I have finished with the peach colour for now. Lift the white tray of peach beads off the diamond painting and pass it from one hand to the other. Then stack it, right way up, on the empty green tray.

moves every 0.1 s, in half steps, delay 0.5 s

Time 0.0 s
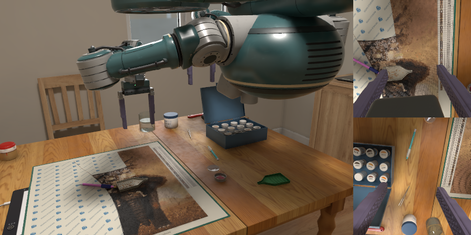C518 R521550502500600500408500460080e575503501 L466575459500600500591500541080e456521405

hold
R500494500 L500494500
R500482500e500482500 L500482500e500482500
R500466500e500466500 L500466500e500464500
R500452500e500454500 L500452500e500454500
R500450500e499452498 L500448500e500456500
R500454500e499454498 L500452500e501458502
R500456500e500456500 L500458500e500458500
R500458500e500458500 L500460500e500458500
R500468500e501464502 L500468500e500460500
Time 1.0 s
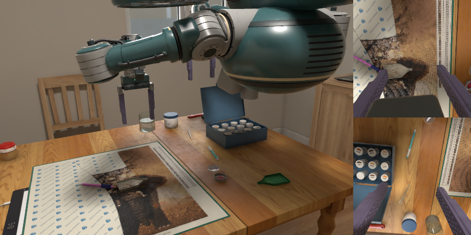C518 R521542502500600500408500460080e575497501 L466566459500600500591500541080e456515405

R500486500e501480502 Le500472500
L500498500
hold
L500498500
hold
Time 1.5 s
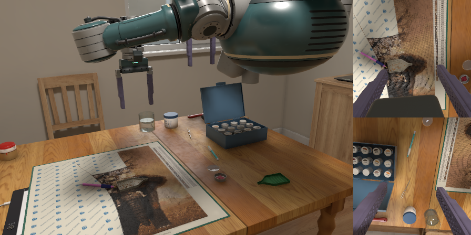C518 R521532502500600500408500460080e575485501 L466556459500600500591500540080e456503405

L500500500500498500497
L500510496503490501500
L501524488504480503494
L502540478507464505500
L504554473510450506500
L504562469511442508500
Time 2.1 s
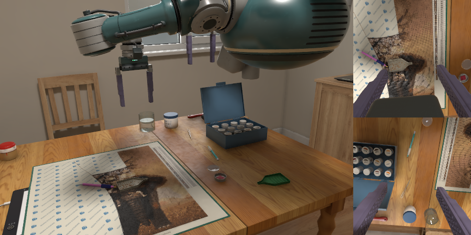C518 R521531502500600500408500460080e575485501 L466556459500600500591500542080e456502405

L501564468509438509495
L501564468508438512500
L499566467508438512497
L499566467506438512500
L497566468505438513500
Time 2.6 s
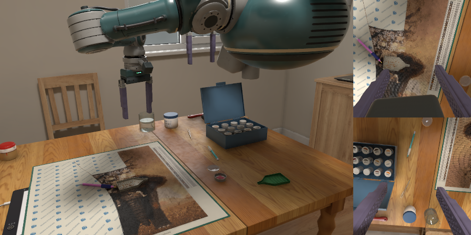C518 R521531502500600500408500460080e575485501 L467568453494600506571500571074e456500397

L497566468503438514500
L494566467500438513500
L491566469500438513500
L491564473498442514500
L492552480497454511500
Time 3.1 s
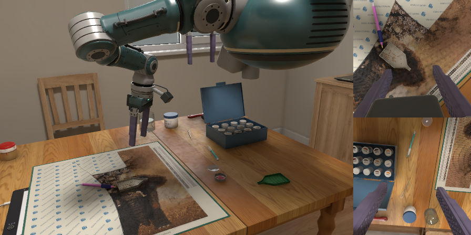C518 R521531502500600500408500460080e575485501 L466588444478598504516500599066e458505395

L494536488497468508500
L495518494500482504500
hold
hold
hold
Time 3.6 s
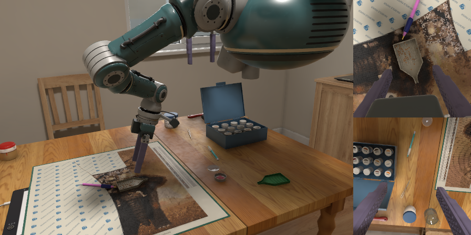C518 R521531502500600500408500460080e575485501 L464603437469595490470500595066e463519398

hold
L494510501500498500500
L489520501500494500500
L489526501500494500500
L490528498500494500500
L489528497
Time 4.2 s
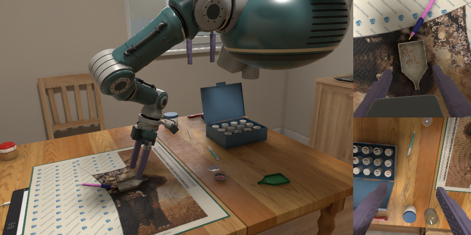C518 R521531502500600500408500460080e575485501 L464605436468594487462500593066e464522399

L492522497
L496512497
hold
hold
L500498500500500500480
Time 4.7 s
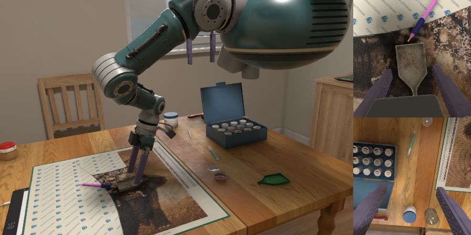C518 R521531502500600500408500460080e575485501 L461611436469594486458500591066e466525400

L500500500
hold
hold
hold
hold
hold
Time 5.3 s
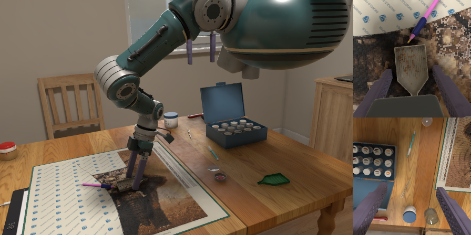C518 R521531502500600500408500460080e575485501 L460613436469594486458500591064e466525400

L500500500500500500494
hold
hold
hold
hold
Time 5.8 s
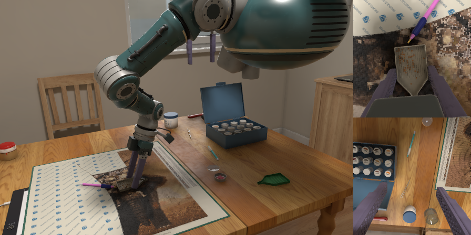C518 R521531502500600500408500460080e575485501 L460613436469594486458500591051e466525401

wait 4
R502504499499502498500 L500486500
R504510500497506499500 L502470504500506500500
R506516499495508498500e509500504 L507464510500522500500
R508520498495512498496e507500505 L517466516500536500500
R509526495492514497500e507508505 L528470524500546500500
R512534494489518497495 L535474529500552500500
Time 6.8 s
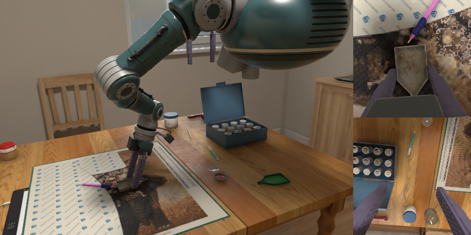C518 R521532502500600500408500460080e575485501 L461612436469594486458500591050e466525400

R515538494489520497500 L540478533500554500500
R515542494487522498500 L543482534500554500500
R515544494487522498500 L543486534500554500500
R514544493487522498500 L543488534500554500500
R514544493486524498500 L545490535500554500500
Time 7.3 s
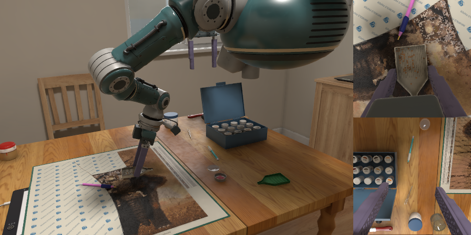C518 R524539501502600492404500473075e577487502 L467603442466594499495499600050e464521399

R514544493486524498497 L546490537500554500500
R512544494487522500500 L545492535500554500500
R510544493487522500496 L545492535500554500500e498502519
R512544492487524500500 L547494534500554500500
R512542492487524500500 L547494534500554500500
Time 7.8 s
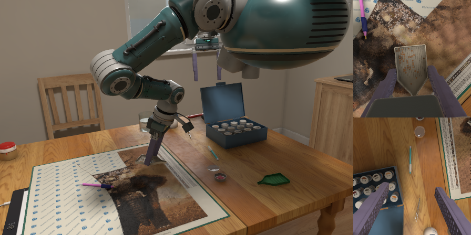C518 R527550499501598481400500492075e581495505 L478599450468594514539500592050e465523401

R510542493488522502500 L548496531499552498500
R508544494486524503497 L547494534500554500500
R507544492487524505500 L549496533500554500500
R507544492488524504500 L551496532502554499500
R506544490488522504500 L548496531502554499500
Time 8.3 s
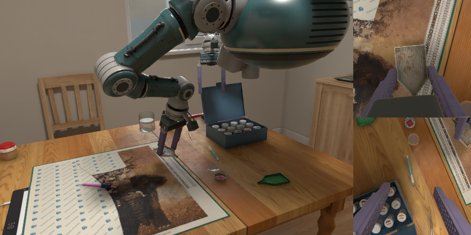C518 R530561497496595469401500513071e587503505 L490598459479594527579500562050e465524406

R504542491487522505500 L547496530500554500500
R502542490488524506500 L548498531500552500500
R502542490489524506497 L548498531500554500500e502496544
R501540488489520506500 L547498530500554500500
R497534490491518505497 L547498530500552500500
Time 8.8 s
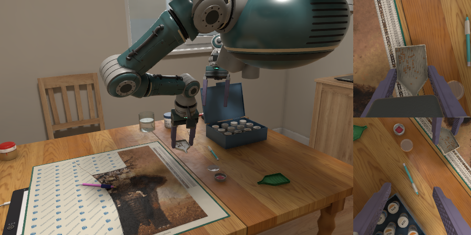C518 R532573495485590459406500534068e594512504 L503596467495594534599500516050e466526412

R494528489493516504497 L548498527499550498500
R495522491494514505500 L542498525500546500500
R495516494496510505497 L531498520500538500500
R495512496496506502500 L522500511500526500500
R495506496 L510500506500512500500
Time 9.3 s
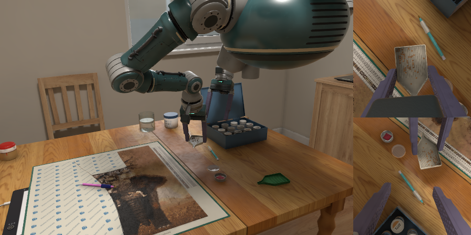C518 R532584492472585454415500552068e600520502 L516596476511594533594500467050e467525422

L504500503500504500500
hold
hold
hold
hold
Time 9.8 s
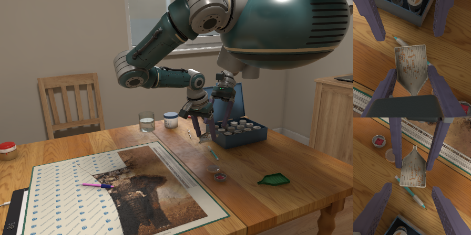C518 R531588490466582454419500559065e601523500 L524596480520594528581500441050e470525430

R496508497
R492518493
R489526488
R488526486
R491522487501500502500
R494518489
R497510495
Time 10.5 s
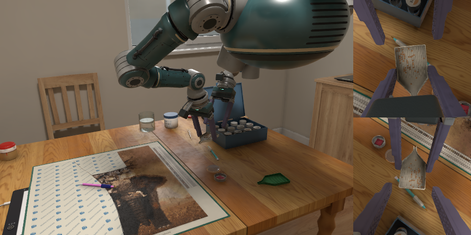C518 R531589490466582454419500559065e600524499 L524596480520594528581500441050e470524430

R497504499
hold
R500500500500500500481
hold
R500502500
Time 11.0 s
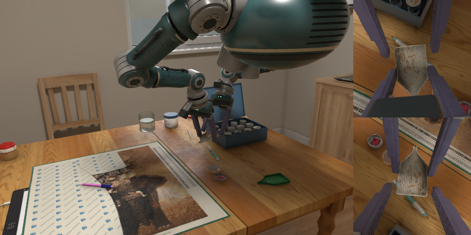C518 R528595486466582454419500559065e598526497 L524596480520594528581500441050e470524430

hold
hold
hold
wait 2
R500498500500500500493
R500500500500500500504
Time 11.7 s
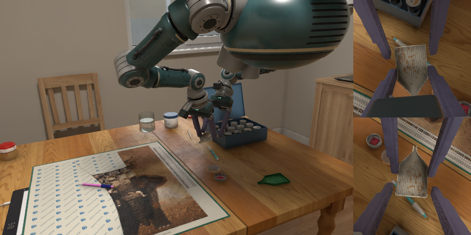C518 R528595486466582454419500559053e597527497 L524596480520594528581500441050e470524430

hold
hold
hold
hold
hold
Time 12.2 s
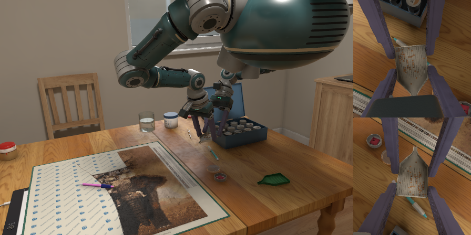C518 R528595486466582454419500559050e597526497 L524596480520594528581500441050e469524430

L502500499500500500515
hold
hold
L500500500
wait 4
L498492496
L494478492
R506500495500504500500 L484464486500500500505
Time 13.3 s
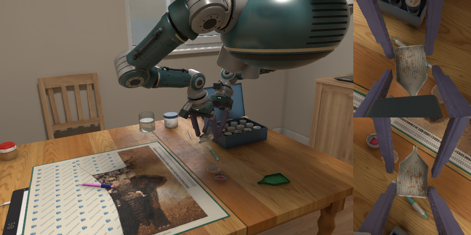C518 R528595486466582454419500559050e597527497 L524596480520594528581500441065e470525430

R519500485500510500500 L468456478
R538502469500520500500 L454458472500500500510
R556504455500528500500 L446466469
R568506444500536500500 L449476472499500498506
R574508439498540501500 L458484479
R579512434497540499500 L473492487
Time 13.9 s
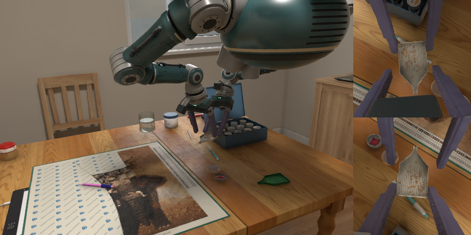C518 R530595485465582455421500561050e601527497 L520589477520594528581500441065e465520426

R579516434497540499500 L488496495
R576518438498540501500
R572518443500540500500
R561516453500534500500
R545514465501524502500e546496438
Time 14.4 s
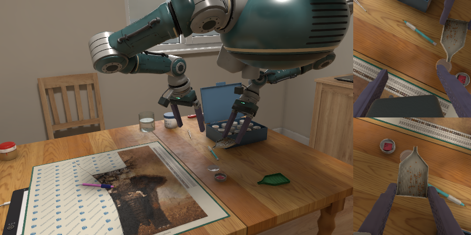C518 R550598469451582471448499586050e628528491 L508583471521594528581499441079e459512415

R528510481500514500500e529498456
R513504491
R502502499
hold
hold
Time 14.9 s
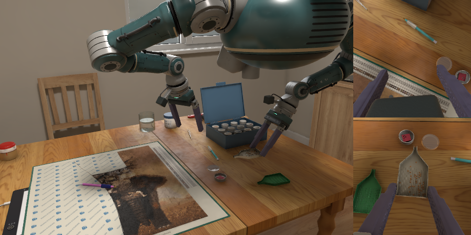C518 R565602456444582486475500597050e647527473 L508582471521594528581499441079e458511415

hold
R506500490
R514500479e514496475
R524502467e523494452
R532504457500498500500e529492433
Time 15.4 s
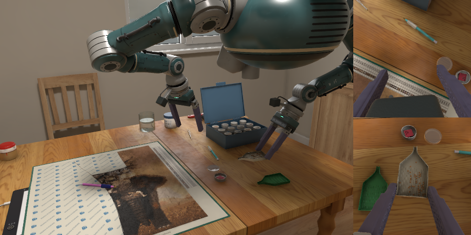C518 R566602456444582487477500597050e648527470 L508582471521594528581499441079e458512415

R537508449e528490424
R538514447500498500500e522488425
R532526457e509494444
R523534470500498500500e499502462
R511532486
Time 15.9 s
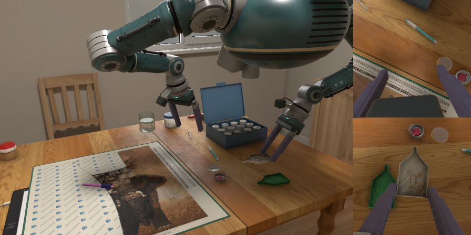C518 R571603449444582486476500597050e652526461 L508583471521594528581499441079e459511415

R503526494
R502516499
hold
hold
hold
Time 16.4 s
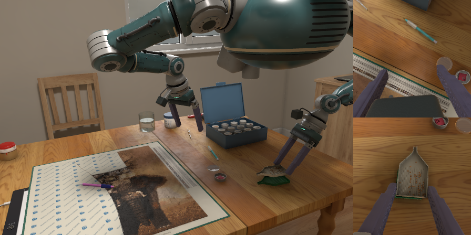C518 R577609439444582485474500597050e654525448 L508582471521594528581499441079e459511415

R500504500
R500508500e497504490
Re498504488
R499504498500500500516
hold
R500500500
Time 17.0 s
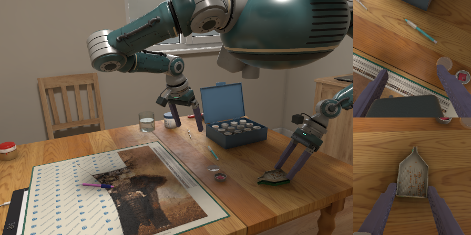C518 R578611439444582485474500597050e653526448 L508583471521594528581499441079e459511415

hold
hold
hold
R501498502
R505484502e508488494
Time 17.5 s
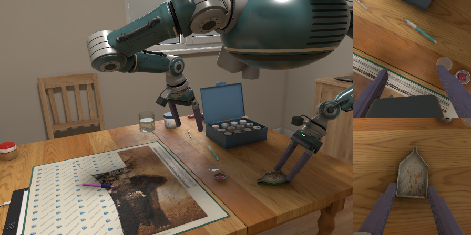C518 R577613439444582485474500597057e653527447 L508582471521594528581499441079e458512415

R511466503500500500507e517474489
R513444502e526460484
R513430502500500500514e528452488
R510436502
R505452502
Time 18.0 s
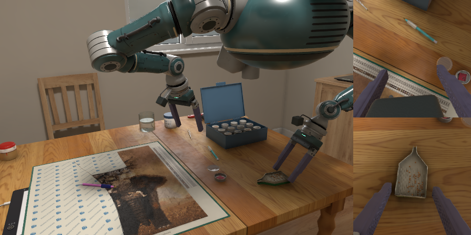C518 R578612439444582485474500597066e654526446 L508582471521594528581499441079e458512415

R501474502
hold
R500500500
hold
hold
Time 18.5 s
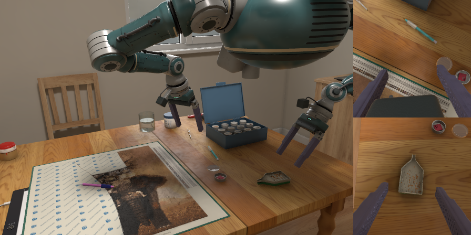C518 R581597440444582485474500597080e660515445 L508583471521594528581499441079e458511415

hold
hold
hold
hold
hold
